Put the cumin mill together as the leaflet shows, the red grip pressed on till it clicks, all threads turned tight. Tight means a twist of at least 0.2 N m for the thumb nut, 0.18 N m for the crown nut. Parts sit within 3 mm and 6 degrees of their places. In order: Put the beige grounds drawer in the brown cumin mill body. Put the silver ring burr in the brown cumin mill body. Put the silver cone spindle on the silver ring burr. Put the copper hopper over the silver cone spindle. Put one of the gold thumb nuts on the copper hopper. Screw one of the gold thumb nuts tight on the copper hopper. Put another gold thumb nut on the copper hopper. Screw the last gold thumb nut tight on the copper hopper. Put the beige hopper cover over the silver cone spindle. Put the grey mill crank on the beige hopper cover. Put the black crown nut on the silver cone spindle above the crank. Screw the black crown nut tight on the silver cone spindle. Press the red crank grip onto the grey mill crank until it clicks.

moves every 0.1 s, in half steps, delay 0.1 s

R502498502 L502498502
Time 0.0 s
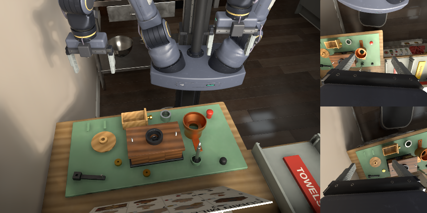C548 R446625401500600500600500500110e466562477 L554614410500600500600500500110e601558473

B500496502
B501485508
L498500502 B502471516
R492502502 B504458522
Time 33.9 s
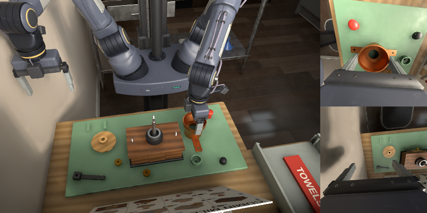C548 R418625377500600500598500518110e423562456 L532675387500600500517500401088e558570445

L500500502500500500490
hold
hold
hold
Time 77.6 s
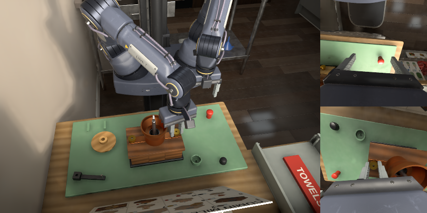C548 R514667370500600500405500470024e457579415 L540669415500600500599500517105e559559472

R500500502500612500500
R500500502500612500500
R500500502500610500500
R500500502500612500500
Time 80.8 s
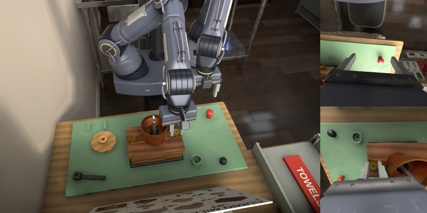C548 R514667370500600500403500475024e508587445 L540669415500600500599500517105e559559472

R500500502500498500510
R500500502500498500507
hold
hold
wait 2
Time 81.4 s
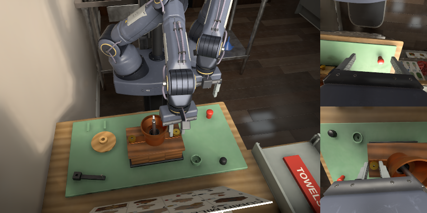C548 R514667370500600500403500475031e508587445 L540669415500600500599500517105e559559472

R498498502500492500500
R500498502500454500500
R500500502500410500500
R498498502500392500500
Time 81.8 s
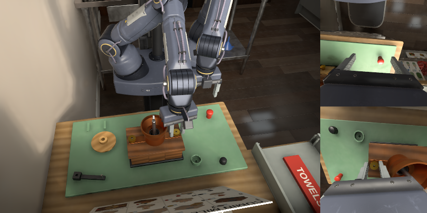C548 R515667370500600500408500460031e507586444 L540669415500600500599500517105e559559472

R498498502500388498500e471480488
R498498502500388498500
R498498502500390500500
R498498500500388500500
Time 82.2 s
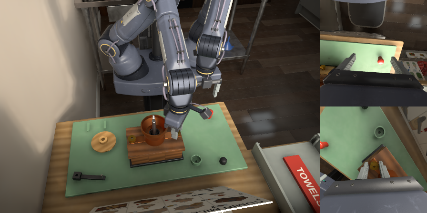C548 R515668370500600500467500405031e500581442 L540669415500600500599500517105e559559472

R498500500500386500500
R498498502500388500500
R498498502500390500500
R500498502500390500500
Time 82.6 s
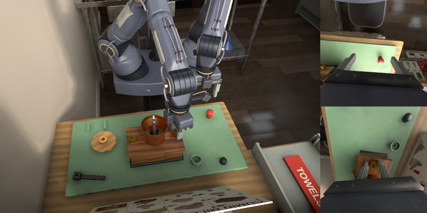C548 R515668370500600500550500414031e492577438 L540669415500600500599500517105e559559472

R500500502500390500500e469492482
R498498502500386500500
R498498502502388500500
R498498500500390500500
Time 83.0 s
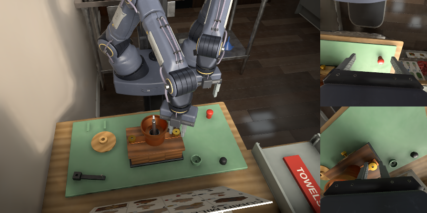C548 R515668370500600500598500481031e484574434 L540668415500600500599500517105e559559472

R498498500500388498500
R498500502500390500500e473500481
R498500502500390500500
R500498502500390500500
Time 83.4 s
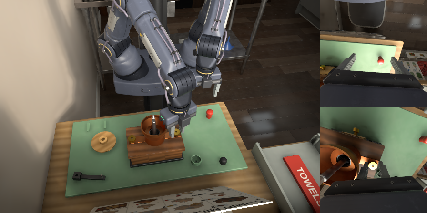C548 R514668370500600500579500561031e477574429 L540669415500600500599500517105e559559472

R498498502500390500500
R498498502500388500500
R498498502500388500500
R500498502500388500500
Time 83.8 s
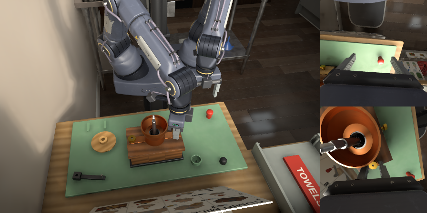C548 R515667370500600500508500600031e470574425 L540669415500600500599500517105e559559472

R500500502500388500500e480508484
R498500500500388500500
R498498502500388500500
R498498502500390500500
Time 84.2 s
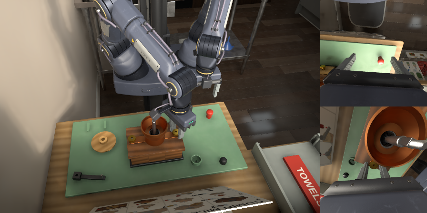C548 R515668370500600500430500571031e465576421 L540669415500600500599500517105e559559472

R498500502500390500500
R498500502500388500500
R500498502500388500500
R498498500500388500500
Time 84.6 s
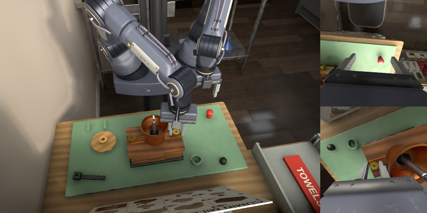C548 R514668370499600500400499495031e459578417 L540669415500600500599500517105e559559472

R496498501500396500469
R498500502500434498500e490506492
R498500502
R500498502500498500500
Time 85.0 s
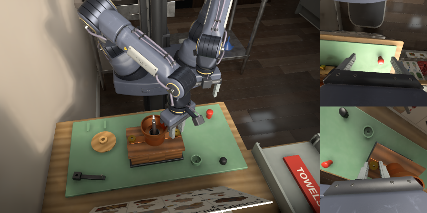C548 R514668370500600500427499432026e455581413 L540668415500600500599500517105e559559472

R500498502502508500500
R500498502500548500500
R500498502500590500500
R500498502500608500500
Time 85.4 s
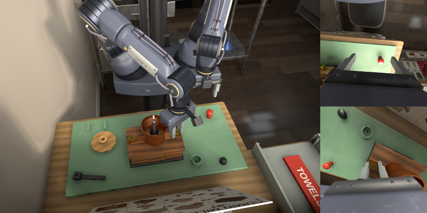C548 R514668370500600500418500443025e456580414 L540669415500600500599500517105e559559472

R500498502500612500500
R500498502500610500500
R501498504500610500500
R501498504500610500500
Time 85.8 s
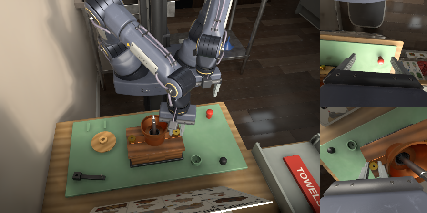C548 R514668370500600500403500523025e461577418 L540669415500600500599500517105e559559472

R501498504500614500500e531490522
R500498502500614500500
R500498502500610500500
R500498502500612500500
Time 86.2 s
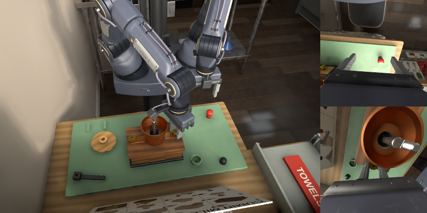C548 R514668370500600500452500588025e466575422 L540669415500600500599500517105e559559472

R500498502500610500500
R500498502500612500500
R500498502500614500500
R500498502500612500500e537498521
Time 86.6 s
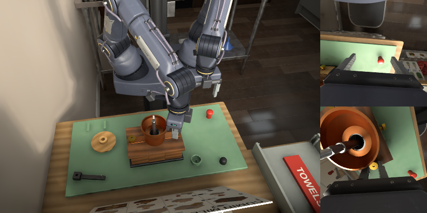C548 R514668370500600500534500594025e472574426 L540668415500600500599500517105e559559472

R500498502500612500500
R500498502500612500500
R500498502500612500500
R500498502500614500500
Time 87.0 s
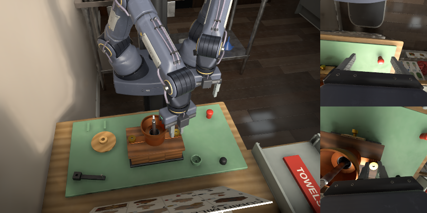C548 R514668370500600500593500537025e479574431 L540669415500600500599500517105e559559472

R500498502500612500500
R500498502500612500500
R500498502500614500500e541512520
R500498502500612500500
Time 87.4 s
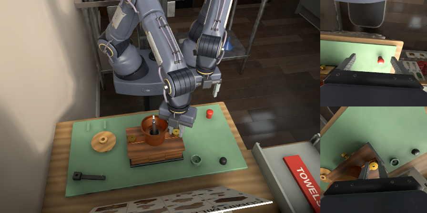C548 R514668370500600500589500454025e486575435 L540669415500600500599500517105e559559472

R500498502500612500500
R500498502500612500500
R500498502500614500500
R500498502500614500500
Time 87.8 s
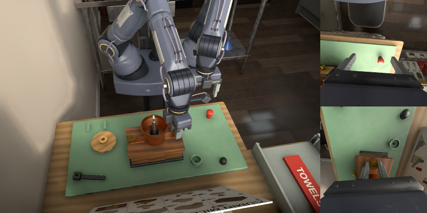C548 R514668370500600500524500403025e494578439 L540669415500600500599500517105e559559472

R500498502500610500500e540524516
R500498502500614500500
R500498502500610500500
R500498502500610500500
